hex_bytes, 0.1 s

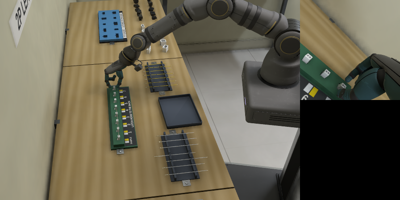R -146 806 1091, -3 100 -1, -100 -3 -5, 8, tips 13 24 105, 13 55 106, 6 35 61. Base. Camera 1647, 0 63 78, 100 0 0

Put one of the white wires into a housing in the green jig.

80480873F800800800E348008008008008008007F480B807800800800
